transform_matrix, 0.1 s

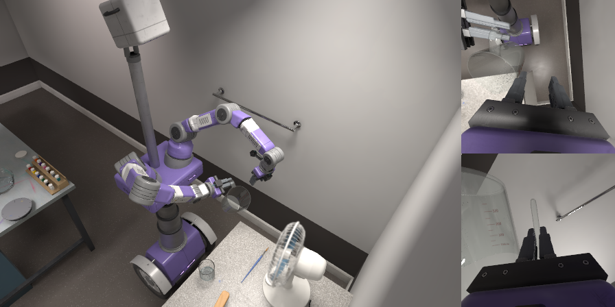R 375 136 201, 22 93 -29, -85 32 41, 11. L 495 195 248, -34 5 -94, 31 95 -6, 46. Camera 1015 -709 1378, -44 59 -68, 79 62 2
right matrix: -0.474 -0.854 0.216 0.375 -0.156 0.323 0.933 0.136 -0.867 0.409 -0.286 0.201; gripper: 0.011
left matrix: -0.889 0.307 -0.341 0.495 0.309 0.950 0.050 0.195 0.339 -0.060 -0.939 0.248; gripper: 0.046

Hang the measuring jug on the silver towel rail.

right matrix: -0.390 -0.885 0.253 0.371 -0.183 0.344 0.921 0.167 -0.902 0.313 -0.297 0.192; gripper: 0.000
left matrix: -0.884 0.319 -0.343 0.491 0.321 0.946 0.051 0.194 0.341 -0.065 -0.938 0.219
